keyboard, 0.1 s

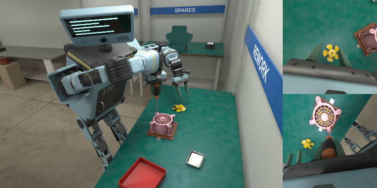R 55 525 956, -2 100 1, -95 -1 -31, 31. L 252 627 1104, 22 87 -43, -89 0 -45, 55. Base. Camera 751, -3 49 87, 100 6 0

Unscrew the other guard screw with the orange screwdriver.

R> f1 q11 x31
